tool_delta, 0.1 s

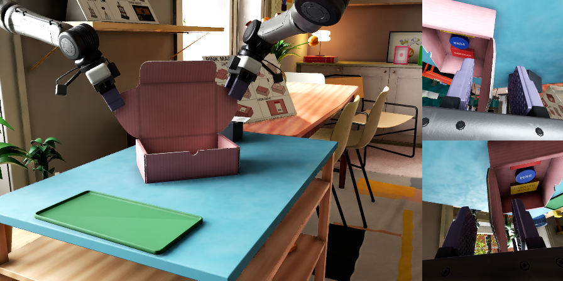R 61 155 1153, -43 89 -15, 29 -3 -96, 45. L -247 168 1060, 44 89 11, -29 2 96, 45. Base. Camera 341, 0 25 97, 100 0 0

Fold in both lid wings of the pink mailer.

R500500500500500500460 L500500500500500500460
